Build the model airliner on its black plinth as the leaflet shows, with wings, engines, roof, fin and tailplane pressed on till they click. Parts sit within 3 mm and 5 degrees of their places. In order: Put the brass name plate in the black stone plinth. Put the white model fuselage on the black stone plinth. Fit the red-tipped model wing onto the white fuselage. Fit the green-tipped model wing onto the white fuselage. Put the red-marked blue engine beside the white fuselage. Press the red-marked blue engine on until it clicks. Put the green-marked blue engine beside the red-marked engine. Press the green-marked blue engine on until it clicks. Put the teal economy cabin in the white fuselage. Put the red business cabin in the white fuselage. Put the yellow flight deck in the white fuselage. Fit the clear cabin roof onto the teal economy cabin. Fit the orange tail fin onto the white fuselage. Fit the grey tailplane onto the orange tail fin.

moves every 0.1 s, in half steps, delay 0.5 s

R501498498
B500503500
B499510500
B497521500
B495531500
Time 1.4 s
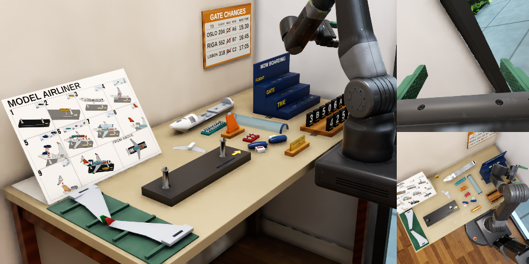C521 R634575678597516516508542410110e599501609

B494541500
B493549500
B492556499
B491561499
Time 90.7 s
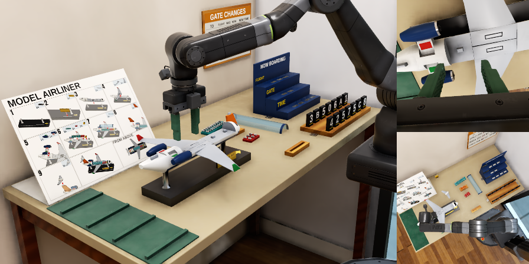C521 R484613539499600501579500561054e572524552

R515512563506574500500
R515514563507574498500
R517514564508574496500
R517514564508574496500
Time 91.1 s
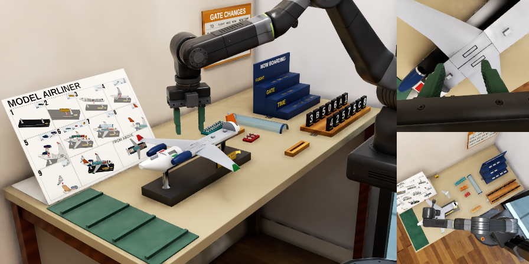C521 R487616553499600507599500512054e573522557

R515514563506574496500
R516514561506574496500
R518512562506574496500
R518512560504574495500
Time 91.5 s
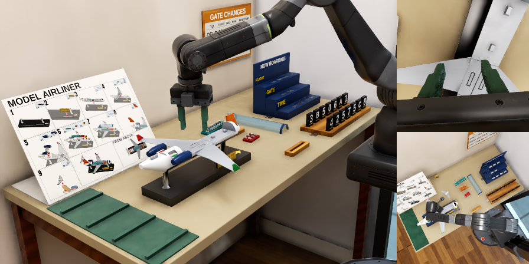C521 R490619566505599510591500458054e571522562

R517512559502574494500
R515514559502574494500
R517514559501574492500
R517512557500574494500
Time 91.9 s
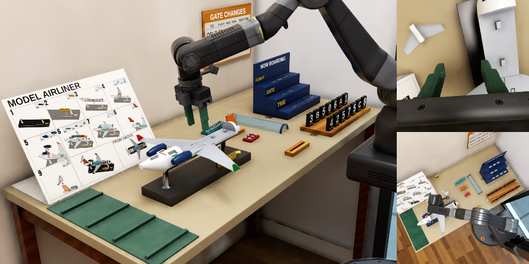C521 R493622580514599509556500417054e568524568

R515512559500574494500
R513512558498572493500
R513514558496572494500
R514514556496574494500
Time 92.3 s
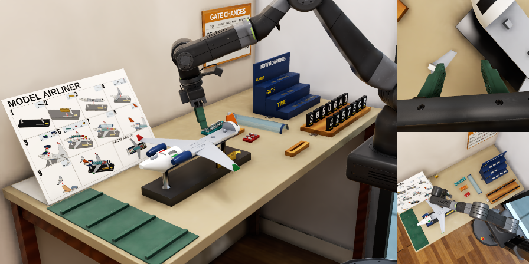C521 R496626592522598501504500400054e565527577

R514512556496574494500
R509512557495574496500
R508512558495574496500
R510512559494574498500
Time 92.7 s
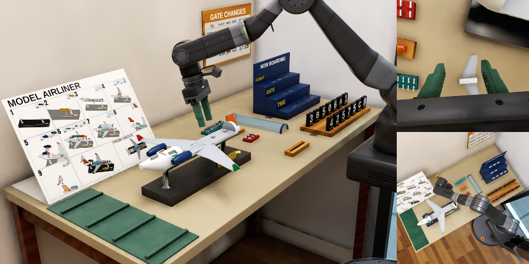C521 R499629604523596487451500413054e564529587

R508512558494574498500
R508512558494574500500
R506514560494574500500
R507512562493574502500
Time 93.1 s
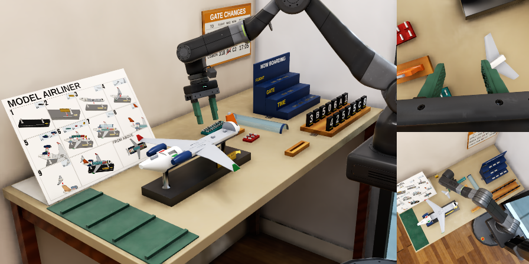C521 R501632617516595472413500451054e565530598

R506512560495572502500
R506512553495564502500
R505514544495552502500
R504512531497534501500
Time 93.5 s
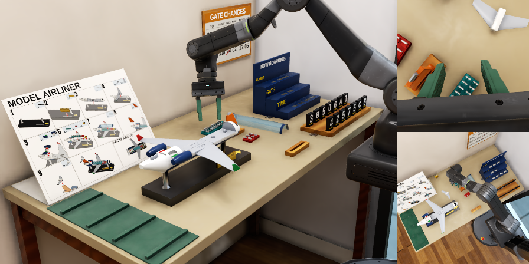C521 R502635629498593464400500504054e569529608

R503510516500518500500
R502504505500508500500
hold
hold
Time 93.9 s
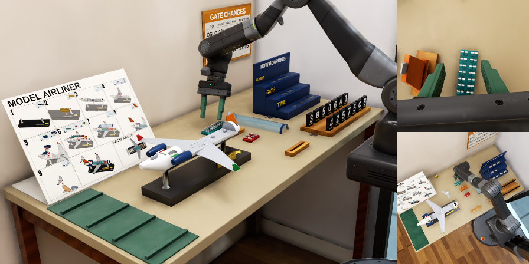C521 R503638641480591465413500550054e573528615

hold
hold
hold
R501500498
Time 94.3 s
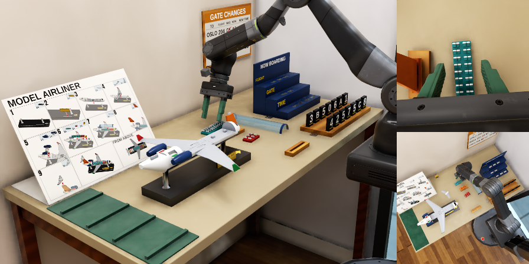C521 R503640643477591466418501557054e573528616

hold
R501498498
hold
R503498499
hold
R503506499
R503512499
R503524499
